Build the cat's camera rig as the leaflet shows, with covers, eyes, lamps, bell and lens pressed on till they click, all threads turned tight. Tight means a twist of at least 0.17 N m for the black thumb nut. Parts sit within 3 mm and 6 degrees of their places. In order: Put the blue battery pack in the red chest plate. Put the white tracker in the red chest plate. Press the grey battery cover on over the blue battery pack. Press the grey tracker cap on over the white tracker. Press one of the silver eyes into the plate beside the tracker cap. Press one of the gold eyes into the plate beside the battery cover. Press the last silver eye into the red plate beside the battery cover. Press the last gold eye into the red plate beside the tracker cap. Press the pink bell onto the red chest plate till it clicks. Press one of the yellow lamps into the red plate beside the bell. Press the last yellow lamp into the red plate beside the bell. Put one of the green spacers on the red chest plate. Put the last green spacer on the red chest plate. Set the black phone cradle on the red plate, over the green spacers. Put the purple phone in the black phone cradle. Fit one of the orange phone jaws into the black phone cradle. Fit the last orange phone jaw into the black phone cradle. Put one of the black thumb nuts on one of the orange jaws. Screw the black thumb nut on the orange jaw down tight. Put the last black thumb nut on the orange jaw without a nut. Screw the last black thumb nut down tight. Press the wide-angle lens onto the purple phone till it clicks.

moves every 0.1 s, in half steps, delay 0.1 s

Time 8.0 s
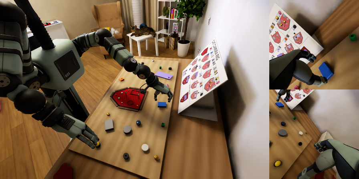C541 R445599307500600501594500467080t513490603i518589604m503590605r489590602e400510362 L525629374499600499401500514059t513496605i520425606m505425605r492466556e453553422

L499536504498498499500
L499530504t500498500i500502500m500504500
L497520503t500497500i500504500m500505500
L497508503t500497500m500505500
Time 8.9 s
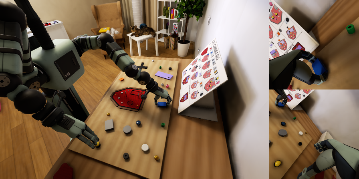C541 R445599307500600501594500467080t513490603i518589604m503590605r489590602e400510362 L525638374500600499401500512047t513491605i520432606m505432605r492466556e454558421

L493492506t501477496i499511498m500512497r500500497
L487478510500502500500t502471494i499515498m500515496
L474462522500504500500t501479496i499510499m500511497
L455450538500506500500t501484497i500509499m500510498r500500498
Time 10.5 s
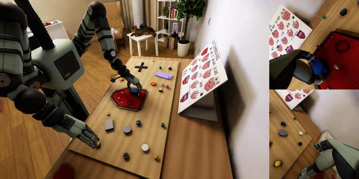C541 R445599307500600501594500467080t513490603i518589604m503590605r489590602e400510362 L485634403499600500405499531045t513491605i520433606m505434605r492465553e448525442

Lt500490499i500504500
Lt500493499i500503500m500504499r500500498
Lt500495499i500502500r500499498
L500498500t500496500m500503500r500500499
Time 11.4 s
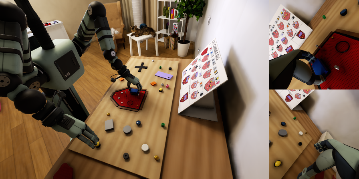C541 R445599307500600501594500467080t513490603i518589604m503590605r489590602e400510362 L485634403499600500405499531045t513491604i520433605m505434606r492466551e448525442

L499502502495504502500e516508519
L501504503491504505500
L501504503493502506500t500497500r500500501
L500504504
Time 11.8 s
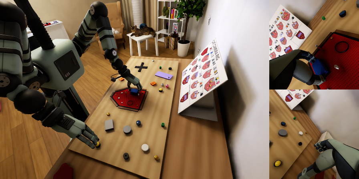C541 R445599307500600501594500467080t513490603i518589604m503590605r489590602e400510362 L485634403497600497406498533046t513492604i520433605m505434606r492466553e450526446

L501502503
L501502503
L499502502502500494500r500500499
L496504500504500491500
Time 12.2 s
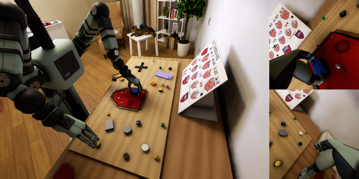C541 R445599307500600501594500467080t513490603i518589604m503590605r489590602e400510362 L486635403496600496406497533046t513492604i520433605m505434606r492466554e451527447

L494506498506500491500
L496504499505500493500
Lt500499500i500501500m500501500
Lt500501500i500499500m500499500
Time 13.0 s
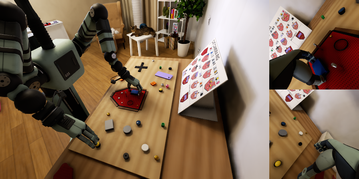C541 R445599307500600501594500467080t513490603i518589604m503590605r489590602e400510362 L486637403502600500406502533048t513493604i520432605m505433606r492466553e450528442

Lt500504500i500496500m500495500
Lt500503500i500496500m500496500r500500501
Lt500501500m500497500
Lt500499500r500500502
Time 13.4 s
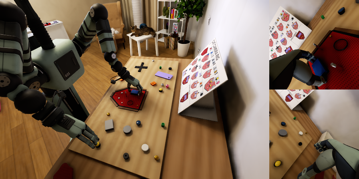C541 R445599307500600501594500467080t513490603i518589604m503590605r489590602e400510362 L485637403502600500406502533056t513496605i520427605m505428606r492466553e450528441

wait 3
Ri501500500r500493501
Rm501500500r500468497
Ri502500500m502500500r501447475
Rr502455458
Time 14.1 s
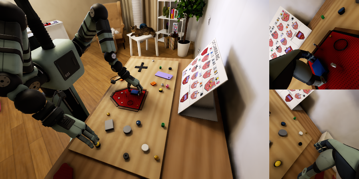C541 R445599307500600501594500467080t513490603i518589604m504590605r489578603e400510362 L486637403502600500406502533056t513495605i520427605m505426606r492466555e450528442

Rr501477462
Rr501495479
hold
Rr501500495
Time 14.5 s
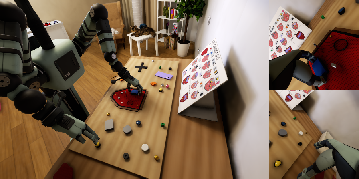C541 R445599307500600501594500467080t513489603i520589604m505590605r491533561e400510362 L486637403502600500406502533056t513495605i520427605m505426606r492466555e450528442

R499500502r500501496
R506506502499496502500
R514516501498490506500e508506484
R527528502498486510500e509510471
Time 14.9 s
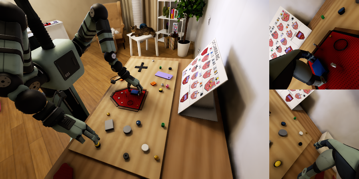C541 R445600307500600500595501468080t513489603i520589604m505590605r492534556e401510362 L485637403502600500406502533056t513495605i520427605m505426606r492466555e450528442

R542538504497480514500e515514463
R555542507495476513500e520520456
R566544513496474511500e520524450
R577542518495474507500e520528443
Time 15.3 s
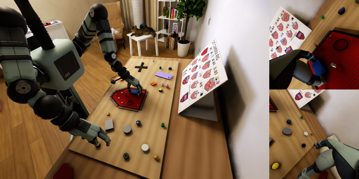C541 R454608307491600497598509482080t513489603i520589604m505590605r491534555e403513354 L486637403502600500406502533056t513495605i520427605m505426606r492466555e449528442

R586534521497474503500e519532441
R589524525498478499500e517538440
R589512525500484494500e513540441
R585498519502490490500e509540444
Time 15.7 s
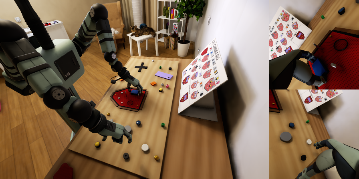C541 R473616311488599493599512501080t513489603i520589604m505590605r491534555e407520341 L486637403502600500406502533056t513495605i520427605m505426606r492466555e449528442

R577488513504494491500e508540447
R564480506504498489500e506538453
R552476499506502490500e503534460
R539476494506504491500e502530468
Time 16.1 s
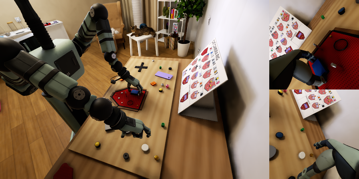C541 R490614314495600495600505506080t513489603i520589604m505590605r491534555e409528330 L486637403502600500406502533056t513495605i520427605m505426606r492466555e449528442

R527478491505506493500e501526475
R516484493504504495500e500518483
R505492498e503510493
hold
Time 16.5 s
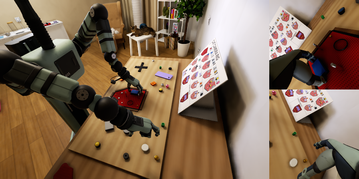C541 R497610312499600500600501503080t513489603i520589604m505590605r491534555e408532324 L485637403502600500406502533056t513495605i520427605m505426606r492466555e449528442

R499498504
hold
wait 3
R496496505
hold
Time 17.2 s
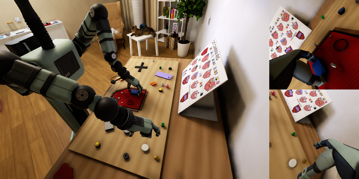C541 R497610312500600500600500503080t513489603i520589604m505590605r491534555e408533324 L486637403502600500406502533056t513495605i520427605m505426606r492466555e449528441

hold
hold
R499518502t500503501i500495501m500497500 L499476504500504500500
R499542502t500506501i500491501m500494500 L500450506500510500500
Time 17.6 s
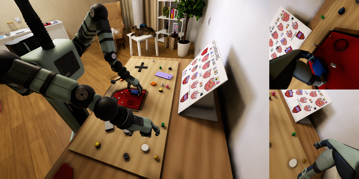C541 R497610312500600500600500503080t513489603i520589604m505590605r491534555e408532324 L485636403502600500406502533056t513495605i520427605m505426606r492466555e449528441

R497562503t500509501i500489501m500491500 L504432517500528500500
R497572503t500510500i500489500m500490500 L506424528501546503500
R499562504t500510500i500490500m500489500 L507428531501552503500
R500542504t500511500i500490500m500489500 L504440527499550502500
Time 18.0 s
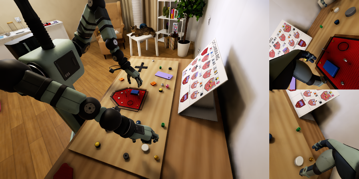C541 R497624312499600500600501503064t513500604i520575606m505579605r491534555e412538322 L486621407501600500417501556056t513495605i520427605m505426606r492466555e446519457

R499520502t500506500i500496500m500489500 L503458520499538502500
Rt500505500i500496500m500495500 L503474514499524502500
Rt500504500m500496500 L502488507502512501500
L499496502500504500500
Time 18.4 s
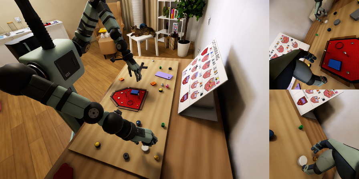C541 R497628312500600500600500503047t513508604i520568606m505568605r491534555e413542322 L487613411500600500433500574056t513495605i520427605m505426606r492466555e444516472

R497498501t501515498i500492499m500492498r500500498
Rt500502500i500500499m500499500r500499500
Ri500502500m500502500r500500501
Rr500500501
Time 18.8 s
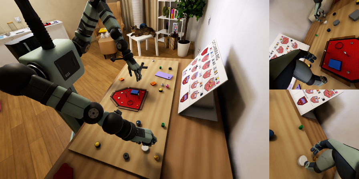C541 R497628312500600500600500503035t513516604i520564605m505564605r491533555e413542322 L487613411500600500434500575056t513495605i520427605m505426606r492466555e444516473

L497500501
hold
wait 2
R496516499
R495534496 L497498501
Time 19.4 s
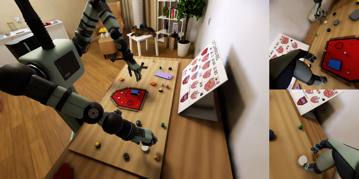C541 R497629312500600500600500503042t513512604i520567605m505567605r491534555e413541322 L487614411500600500434500575056t513495605i520427605m505426606r492466555e444516473

R495540496
R497536497503500499500t500503500i500498500m500499500
R498526499t500506500i500495500m500495500
R499514502i500495500
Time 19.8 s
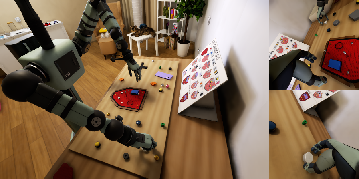C541 R497637311500600501600500503040t513514605i520566605m505566605r491534555e415547320 L487613411500600500434500575056t513495605i520427605m505426606r492466555e443516473

R499506504t500505500i500495500m500495500
Rt499500500i500499500m500500501
Rt500510498i500495499m500496499r500500499
Rt500501500i500498500m500499500r501500500
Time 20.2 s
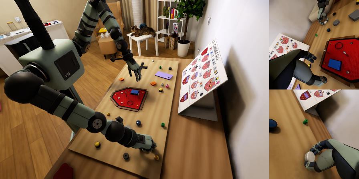C541 R497639312500600501600500503030t512518605i520561605m505562605r491534555e416548320 L487613411500600500434500575056t513495605i520427605m505426606r492466555e443516473

Rt501503499m500497499
Rt501512497i499493499m500493498r500500498
R497490503t502520494i499490497m500490497
R496478505t501517496i499491498m500492498
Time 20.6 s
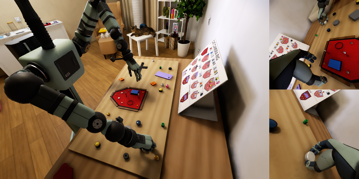C541 R497639312500600501600500503026t513521604i520559605m505560605r492534554e416548320 L487613411500600500434500575056t513495605i520427605m505426606r492466555e443516473

R492468520t501515496r500500498
R485466548t501513497i499493499m500494499r500500498
R479468575t501510498i499495499m500495499r500500498
R473474597t500507499i499496499m500496499r500500498
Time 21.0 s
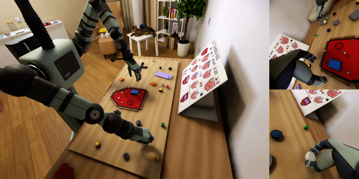C541 R495633319500600501600500503025t513521604i520559605m505560605r492534552e414542322 L487613411500600500434500575056t513495605i520427605m505426606r492466555e443516473

R470482609497500501500t500505499i500497499m500497499r500500498e499462534
R468488614t500504499i500498499m500498499r500501498
R467492616t500503500i500499500m500499500r500501499
R467496616t500502500r500501501
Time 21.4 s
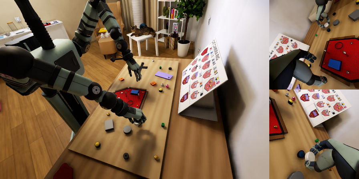C541 R488629343500600500600500503027t512520604i520559605m505560605r492534549e413533329 L487613411500600500434500575056t513495605i520427605m505426606r492466555e443516473

R467500616t500505499i499498500m500498500
R467502616t500504499
R470508609
R473512595t500503500r500499501
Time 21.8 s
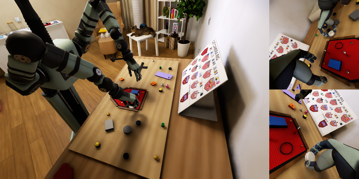C541 R481629368500600500600500503027t512520604i520560605m505560606r492535550e416527343 L487613411500600500434500575056t513495605i520427605m505426606r492466555e443516473

R478518571501500498500i500498500
R485524544t501503500r500499502
R492520520
R498508506t500502499
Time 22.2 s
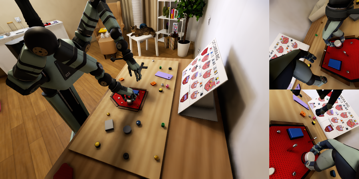C541 R478634382501600500600499503028t513519605i520559606m505560606r492534552e420528354 L487613411500600500434500575056t513495605i520427605m505426606r492466555e444516473

Rm500499500r500500501
Rr500500501
Rt500502500
Ri500499500r500500501
